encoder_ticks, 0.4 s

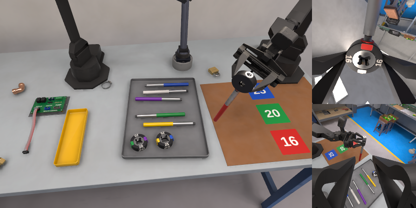R joints 68 0 63 -17 69 -173, 292 -53 438, 53 57 -63, 81 -57 16, 33. L joints 46 1 121 6 -34 12, 434 104 276, 74 -67 4, 65 70 -30, 59. Camera 839 -132 647, -67 -1 -75, 2 100 -2
2817,2045,2765,1855,2831,83,33,2568,2059,3422,2122,1663,2185,59

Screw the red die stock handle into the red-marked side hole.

2817,2045,2765,1855,2831,83,34,2557,2028,3415,2104,1742,2060,49
